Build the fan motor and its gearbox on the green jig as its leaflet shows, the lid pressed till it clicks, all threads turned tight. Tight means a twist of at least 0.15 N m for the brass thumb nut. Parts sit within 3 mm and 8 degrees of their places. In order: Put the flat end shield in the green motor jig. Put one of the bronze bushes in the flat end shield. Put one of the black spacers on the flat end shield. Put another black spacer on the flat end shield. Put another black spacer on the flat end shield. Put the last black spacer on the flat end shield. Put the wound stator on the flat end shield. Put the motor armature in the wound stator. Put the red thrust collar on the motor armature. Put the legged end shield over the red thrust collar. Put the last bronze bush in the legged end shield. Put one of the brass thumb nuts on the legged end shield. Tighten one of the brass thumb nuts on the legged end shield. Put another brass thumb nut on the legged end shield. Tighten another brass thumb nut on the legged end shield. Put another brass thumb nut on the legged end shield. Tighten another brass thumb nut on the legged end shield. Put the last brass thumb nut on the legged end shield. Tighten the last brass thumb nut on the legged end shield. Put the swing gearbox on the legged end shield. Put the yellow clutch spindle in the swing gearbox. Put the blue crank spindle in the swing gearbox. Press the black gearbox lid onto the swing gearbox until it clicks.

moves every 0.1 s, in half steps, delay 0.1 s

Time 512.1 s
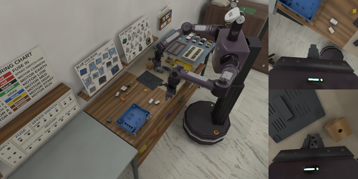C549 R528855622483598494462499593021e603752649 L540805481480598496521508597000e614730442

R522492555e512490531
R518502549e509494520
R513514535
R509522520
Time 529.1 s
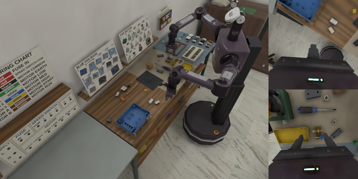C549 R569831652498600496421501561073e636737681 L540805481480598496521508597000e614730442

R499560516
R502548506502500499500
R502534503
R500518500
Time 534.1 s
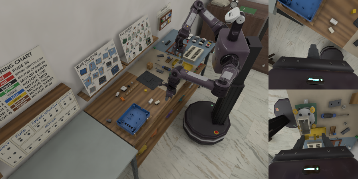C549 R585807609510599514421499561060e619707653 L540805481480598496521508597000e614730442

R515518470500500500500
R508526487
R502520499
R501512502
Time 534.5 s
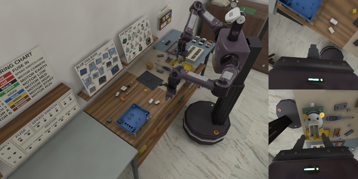C549 R587811603510599514421499561060e616708650 L540805481480598496521508597000e614730442

hold
hold
R504498502
hold
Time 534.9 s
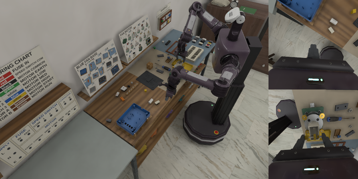C549 R587812603510599514421499561060e615709650 L540805481480598496521508597000e614730442

hold
hold
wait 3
R503502500
R503508500499500498500
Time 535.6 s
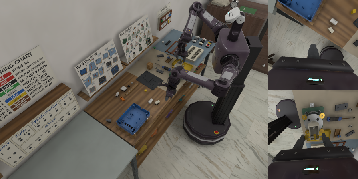C549 R587812603510599514421499561060e616708650 L540805481480598496521508597000e614730442

R501510502
R501510502
R503510500
R503510500
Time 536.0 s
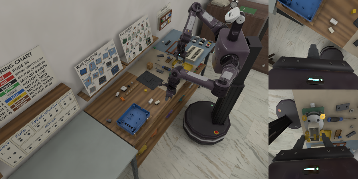C549 R587814603511599513421500561060e614710650 L540805481480598496521508597000e614730442

R503510500
R503510500
R503508500
R501508502
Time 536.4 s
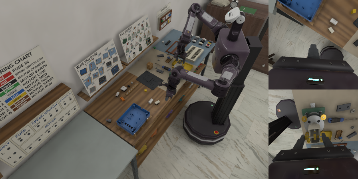C549 R587816602511599513421500561060e613711649 L540805481480598496521508597000e614730442

R501508502
R503510500
R504510502
R502510503
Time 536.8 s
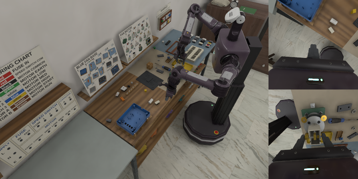C549 R587819602511599513421500561060e612713649 L540805481480598496521508597000e614730442

R502510503
R503510500
R503510500
R503508500
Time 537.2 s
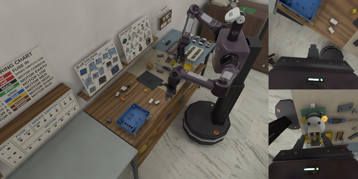C549 R587821602511599513421500561060e611714649 L540805481480598496521508597000e614730442

R502504503
R501498502
hold
R504500502
R504500502
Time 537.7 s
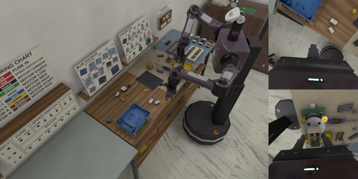C549 R587821602511599513421500561060e611714649 L540805481480598496521508597000e614730442

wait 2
R503500500500500500510
R503500500500498500509
hold
R502500503500500500500
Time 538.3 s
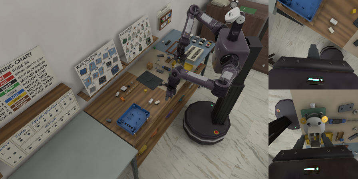C549 R587822602511599514421500561060e611714649 L540805481480598496521508597000e614730442

hold
hold
R503496500
R503486500
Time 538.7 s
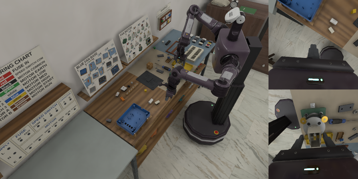C549 R587822602511598514421500561069e611714649 L540805481480598496521508597000e614730442

R502472503
R499454513
R497440527
R491458556498500501500
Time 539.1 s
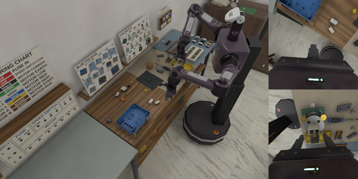C549 R587814604511598514421500561069e616710652 L540805481480598496521508597000e614730442

R483486583497500502500e541496551
R481508597495500503500e541506554
R479518598495502503500e538516554
R479522598495502503500e536520551
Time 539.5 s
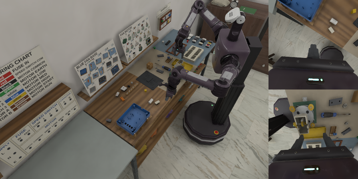C549 R583812622509599511421501561069e626711664 L540805481480598496521508597000e614730442

R480522595493500505500e536530551
R481522594495500506500e536542551
R482524596496500505500e532548546
R481528594496500505500e527548538
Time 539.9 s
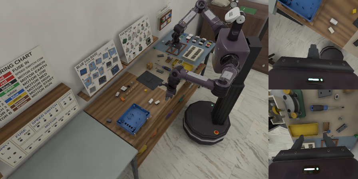C549 R579817643506600506421501561069e635719675 L540805481480598496521508597000e614730442

R480538590496500505500e518548529
R482554579496500505500e512552524
R486568566496502505500e507558520
R491574546496502505500e499558513
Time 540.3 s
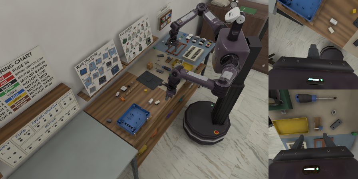C549 R575827661503600502421501561069e639731681 L540805481480598496521508597000e614730442

R495574528e492556506
R498566514500500503500e488550501
R501554504
R501538502
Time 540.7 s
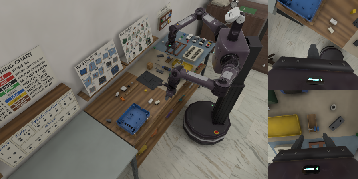C549 R574842667501600500421501562069e638740682 L540805481480598496521508597000e614729442

R502524499
R502510499498500501500
hold
hold
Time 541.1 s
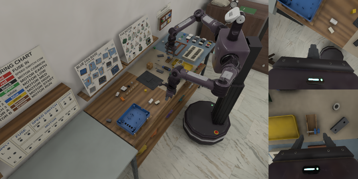C549 R574848667500600500421500562069e637742682 L540805481480598496521508597000e614730442

hold
R503512498500502500500
R503528498500504500500
R502536499
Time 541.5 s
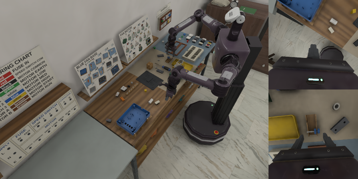C549 R574850667501600500422501562069e636744682 L540805481480598496521508597000e614730442

R503538500501502502500
R503532500
R503522500
R502510499
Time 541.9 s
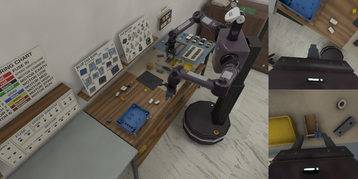C549 R574858667500600500423500563069e635747681 L540805481480598496521508597000e614730442

hold
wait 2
R503498500500500500460
R503498500500500500460
R503498500500500500460
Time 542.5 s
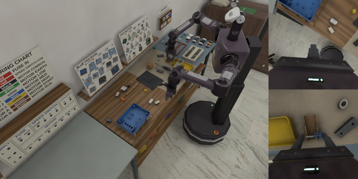C549 R574858667500600500423500563069e634747681 L540805481480598496521508597000e614730442

R503498500500500500460
R502498499500500500490
R502498499500500500490
R502490499500500500490
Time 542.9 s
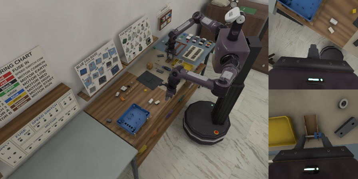C549 R574858667500600500423500563055e634747681 L540805481480598496521508597000e614730442

R502476499
R503456498
R504432492e511468505
R509418479502500499500
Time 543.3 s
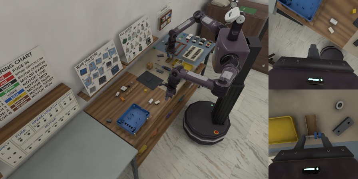C549 R574849666500600500423500563055e637743682 L540805481480598496521508597000e614729442

R515414455503500498500
R520424434504500495500
R524434419505498494500
R525442411507498493500e464470477
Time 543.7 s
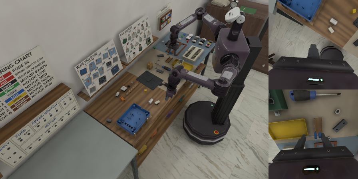C549 R577834656502600503423500563055e639738683 L540805481480598496521508597000e614729442

R527444410507498493500e457452467
R527444410505498494500e454438456
R528444411507498495500e453436448
R528444411507500495500e456434441
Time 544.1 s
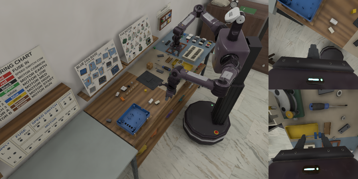C549 R582820634506599509421499562055e629725674 L540805481480598496521508597000e614730442

R528444411505500494500e459428431
R527446417505498494500e467426426
R523450422504498495500e476440431
R520468434e483456441
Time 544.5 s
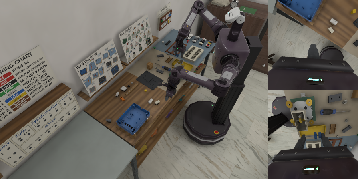C549 R587809615510599514421499561055e622710659 L540805481480598496521508597000e614730442

R515492452500500497500e483474456
R510510473e480494472
R505518489
R503516500
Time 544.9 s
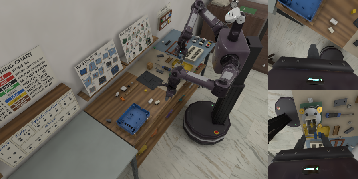C549 R589809608511598514421500561055e619707653 L540805481480598496521508597000e614729442

R502508503
hold
hold
hold
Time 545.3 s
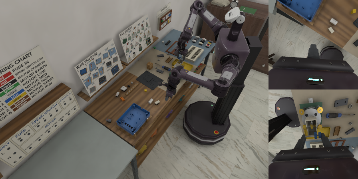C549 R589811608511598514421500562055e618707653 L540805481480598496521508597000e614729442

hold
R501500502
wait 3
R504500502
R504506502
R504510502
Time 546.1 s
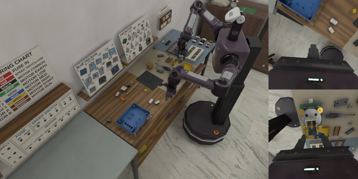C549 R589811608511598514421500561055e618708653 L540805481480598496521508597000e614729442

R502510503500500503500
R502510503
R505510504
R505510504500502500500
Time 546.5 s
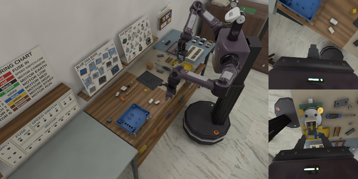C549 R589813608510598514421499561055e617709654 L540805481480598496521508597000e614729442

R502510503
R502510503
R502510503
R504508502
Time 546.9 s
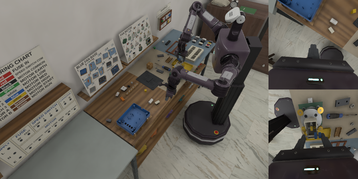C549 R589816608510598514422499562055e617710654 L540805481480598496521508597000e614729442

R503508500
R503510500
R501510502
R501510502
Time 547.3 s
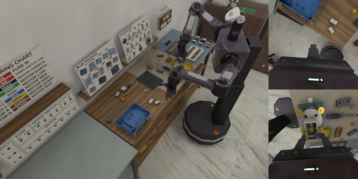C549 R589818608510598514422499562055e616712654 L540805481480598496521508597000e614729442

R503510500
R504510502
R502510503
R501510502
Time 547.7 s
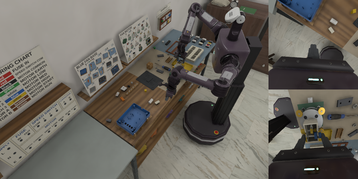C549 R589821608510598514422499562055e615713653 L540805481480598496521508597000e614729442

R503508500
R503506500
R503498500
hold
R502500503
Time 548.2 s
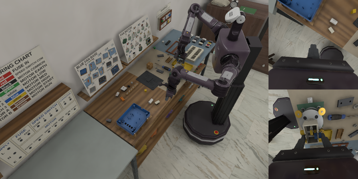C549 R589822608510598514422499562055e614714653 L540805481480598496521508597000e614729442

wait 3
R503500500500500500510
R501500502500500500509
hold
hold
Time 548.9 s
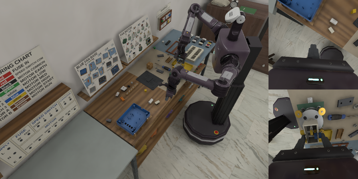C549 R589822608510598514422499562055e614714653 L540805481480598496521508597000e614729442

R504500502
hold
hold
R501490502
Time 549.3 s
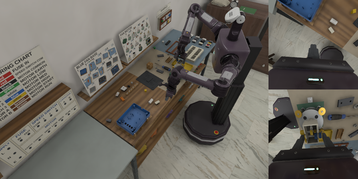C549 R589822608510598514422499562064e614714653 L540805481480598496521508597000e614729442

R501476502
R498458494498498501500
R488440484498494501500
R478446469498484501500
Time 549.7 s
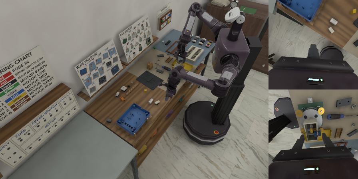C549 R588815607510599514421499561064e617710653 L540805481480598496521508597000e614729442

R465470454498472501500
R459492449497466502500e475490444
R461504452497464502500e479492449
R466506455495464503500
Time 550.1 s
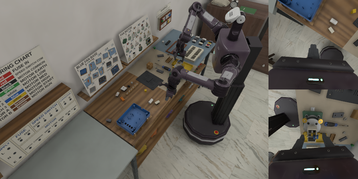C549 R581810599506599514411499546064e614707646 L540805481480598496521508597000e614729442

R467508457494466502500
R468508459496466501500
R470510458496464501500
R469512456494464502500
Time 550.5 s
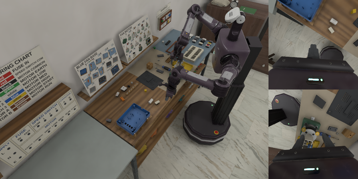C549 R573812589502599512402500521064e609708636 L540805481480598496521508597000e614729442

R467514457494466502500
R469518460496466501500
R471522462496466501500
R473530462496466501500e484518457
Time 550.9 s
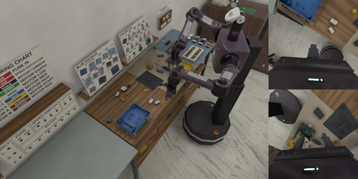C549 R565815579500600508400500494064e605710628 L540805481480598496521508597000e614729442

R476534466496464501500e485520459
R479538471494464499500e485526464
R483544476494466499500e485530469
R486548480494466499500e484538477
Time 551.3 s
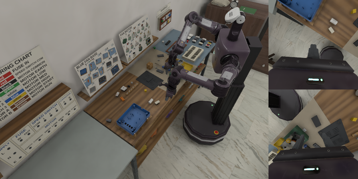C549 R559824571499600504407500464064e601716618 L540805481480598496521508597000e614729442

R490550485494466499500e481548487
R495558489496468498500e480556489
R497566492497470500500e480566492
R499564496497478500500e483568497
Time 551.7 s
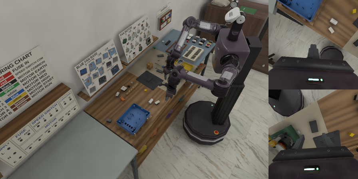C549 R556837567500600501419501442064e597727616 L540805481480598496521508597000e614729442

R502556499497488500500e489556498
R504544502498494501500e493542497
R504530502e496530491
R501514502e498520497
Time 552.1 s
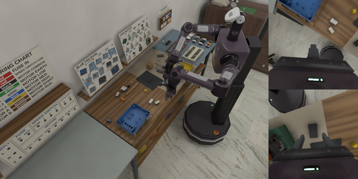C549 R556848567500600500424500435064e596737616 L540805481480598496521508597000e614729442

R501504502
hold
hold
hold
hold
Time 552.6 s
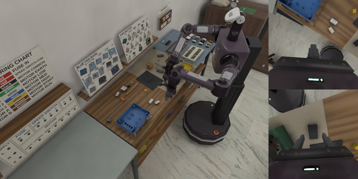C549 R556850567500600500424500435064e595738617 L540805481480598496521508597000e614730442

R502498503
R503498505
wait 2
R503500500500500500489
R503512500
